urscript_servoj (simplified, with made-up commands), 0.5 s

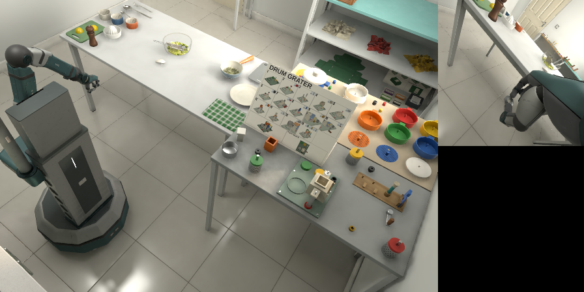R joints 80 7 137 0 0, 149 -423 789, 0 0 -100, 18 -98 0, 9, tips 18 30 107, 18 63 108, 7 45 64. Torso joints 443. Base. Camera -1215 445 2150, 30 -55 -78, -83 -56 7
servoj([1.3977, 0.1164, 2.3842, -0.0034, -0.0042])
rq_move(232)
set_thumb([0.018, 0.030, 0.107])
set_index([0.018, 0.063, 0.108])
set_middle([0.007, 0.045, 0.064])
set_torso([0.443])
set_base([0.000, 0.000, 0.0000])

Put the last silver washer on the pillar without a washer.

servoj([1.3983, 0.1272, 2.3865, -0.0166, -0.0046])
rq_move(255)
set_thumb([0.018, 0.036, 0.104])
set_index([0.019, 0.058, 0.105])
set_torso([0.495])
set_base([0.000, 0.000, -0.0001])
